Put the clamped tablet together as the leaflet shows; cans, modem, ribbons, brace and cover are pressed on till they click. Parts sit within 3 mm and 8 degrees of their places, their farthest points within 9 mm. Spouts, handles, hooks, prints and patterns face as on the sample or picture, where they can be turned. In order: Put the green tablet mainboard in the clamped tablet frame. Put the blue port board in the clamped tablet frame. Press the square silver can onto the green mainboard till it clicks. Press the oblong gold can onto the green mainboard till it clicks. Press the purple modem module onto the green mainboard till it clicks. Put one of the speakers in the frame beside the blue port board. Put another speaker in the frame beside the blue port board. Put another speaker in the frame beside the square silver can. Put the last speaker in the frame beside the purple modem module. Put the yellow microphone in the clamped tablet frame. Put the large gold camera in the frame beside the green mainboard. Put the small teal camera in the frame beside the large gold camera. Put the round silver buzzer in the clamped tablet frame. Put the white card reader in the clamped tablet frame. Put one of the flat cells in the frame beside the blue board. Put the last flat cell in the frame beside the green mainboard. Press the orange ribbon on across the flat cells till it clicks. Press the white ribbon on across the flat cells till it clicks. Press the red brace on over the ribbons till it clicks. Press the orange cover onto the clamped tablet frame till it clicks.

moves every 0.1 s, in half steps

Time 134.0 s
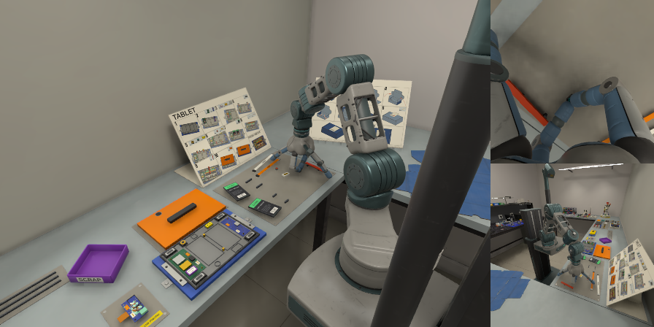C531 R548660500500600500420500560160t500374636i509500643m500625637r490500643e567552445

R498478498
R488466488
R472462473
R451468453500502500500
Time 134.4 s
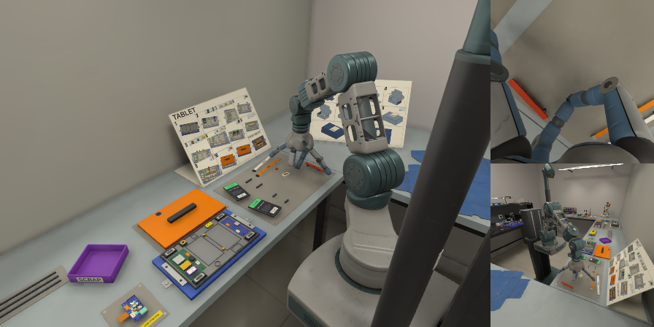C531 R546654497500600500420500560160t500374636i509500643m500625637r490500643e567549441

R432478436
R421490426500502500500
R418498421498502500500
R418500419498502500500
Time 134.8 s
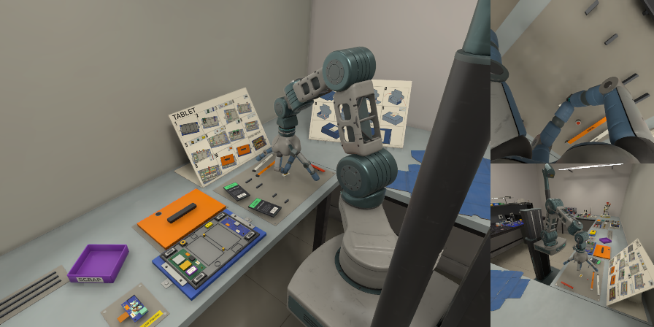C531 R530652482500600500421500561160t500374636i509500643m500625637r490500643e561545432

R416500419
R416500419500502500500e470494471
R416500421
R418500421498502502500
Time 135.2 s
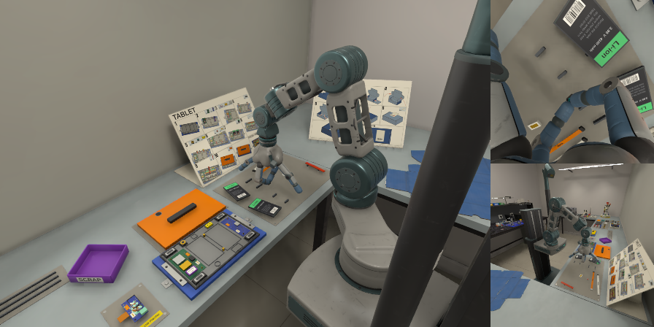C531 R513652466501600501422500563160t500374636i509500643m500625637r490500643e554543425

R416500419498502502500
R416500419
R418500419500502500500
R418500421
